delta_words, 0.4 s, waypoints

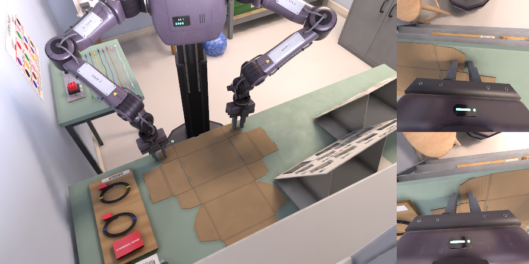R -208 898 609, 16 98 -9, 91 -11 41, 26. L 119 898 757, -6 98 -17, 93 12 35, 26. Base. Camera 1764, -5 78 63, 100 6 0

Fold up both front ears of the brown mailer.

R right 7 away 3 tipaway 0 open 1 L left 8 down 1 near 4 tipaway 0 open 1 B500500500
